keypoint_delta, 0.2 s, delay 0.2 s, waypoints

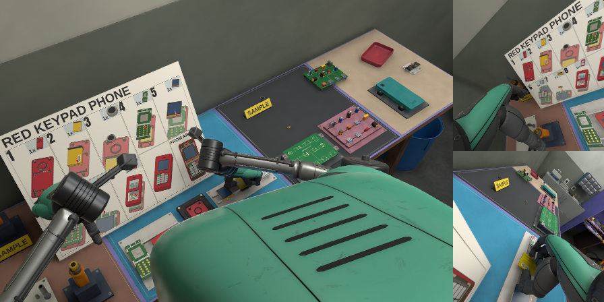R 56 949 704, 1 100 0, 84 0 55, 16, tips 17 24 107, 17 68 108, 6 43 74, -10 40 66, -22 39 60. L -273 727 445, 0 100 0, 77 0 -64, 96, tips 15 12 123, 21 -106 124, 4 -106 125, -13 -107 122, -28 -104 102. Base. Camera 956, 1 76 65, 100 -2 0

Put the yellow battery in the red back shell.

R499496500516500507488500493t500504499i500496499m500500495r500500495l501500495 L500500500
